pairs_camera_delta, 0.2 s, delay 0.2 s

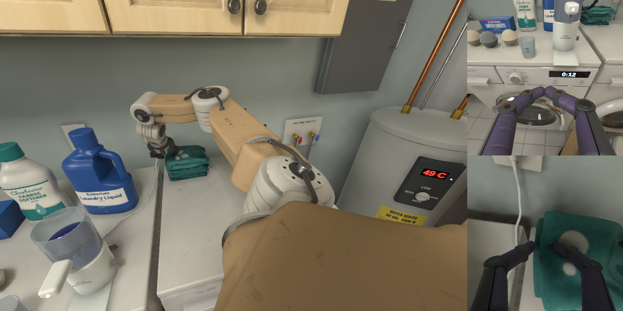R -279 -1 789, -12 35 93, 94 -26 22, 26, tips 0 -22 146, 0 21 147. L -313 394 197, -33 -10 94, 93 -19 30, 0, tips 0 7 145, 0 -7 146. Base. Head -75 32. Camera 500, 0 -85 -52

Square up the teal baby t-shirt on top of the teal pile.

R: position x=+1 y=+4 z=+2 rotation rx=-0.9 ry=-1.3 rz=+2.0 grip=+1 thumb thumb_x=+0 thumb_y=+0 thumb_z=+0 index index_x=+0 index_y=+0 index_z=+0 | L: position x=+0 y=+0 z=+0 rotation rx=+0.1 ry=+0.0 rz=+0.0 thumb thumb_x=+0 thumb_y=-3 thumb_z=-1 index index_x=+0 index_y=+3 index_z=-1 | base forward=+0 left=+0 turn_left=+0.0
